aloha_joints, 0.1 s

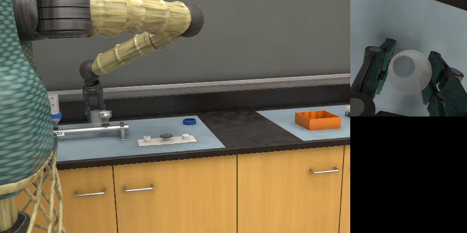R joints 87 41 69 101 58 57 69, 823 -161 967, 43 3 -90, 8 -100 0, 46. Torso joints 844. Base. Camera -891 -430 1357, 97 -4 -23, -5 -100 -4
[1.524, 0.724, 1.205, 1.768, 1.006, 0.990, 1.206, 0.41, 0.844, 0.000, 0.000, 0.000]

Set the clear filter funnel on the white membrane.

[1.526, 0.724, 1.205, 1.769, 1.009, 0.991, 1.206, 0.38, 0.844, 0.000, 0.000, 0.000]
